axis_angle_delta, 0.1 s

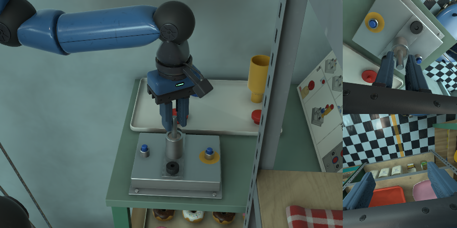R 341 -310 161, 0 0 -100, 0 100 0, 94. L 460 165 134, 0 0 -100, -86 -51 0, 24. Base. Camera 518 -504 682, -7 78 -62, 100 9 -1

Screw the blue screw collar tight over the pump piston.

right position: 0.0 0.0 0.0
left position: 0.0 0.0 2.1; gripper: 6.4
base: 0.0 0.0 0.0
